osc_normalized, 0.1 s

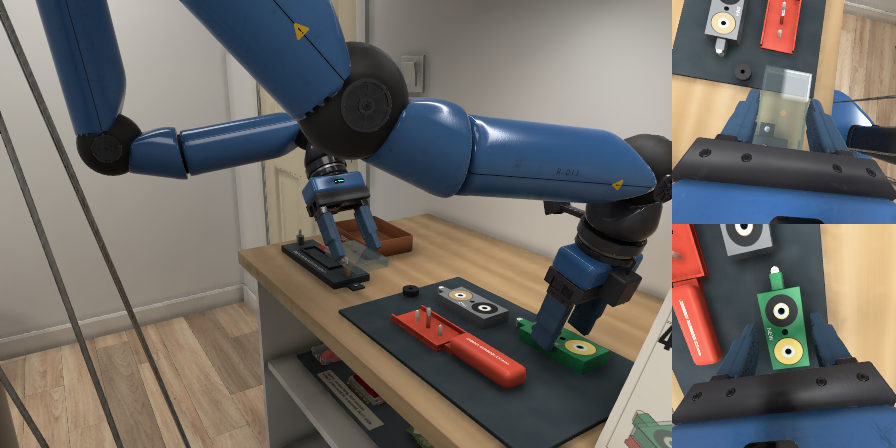R 602 -238 38, -5 30 -95, 99 13 -1, 61. L 440 33 83, 8 -62 -78, -99 -12 0, 56. Base. Camera 123 -668 364, 36 88 -30, 92 -38 -2

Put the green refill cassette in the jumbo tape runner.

[0.003, 0.002, -0.008, 0.000, 0.000, 0.000, -0.30, 0.000, 0.000, 0.000, 0.000, 0.000, 0.000, 0.03, 0.000, 0.000, 0.000]
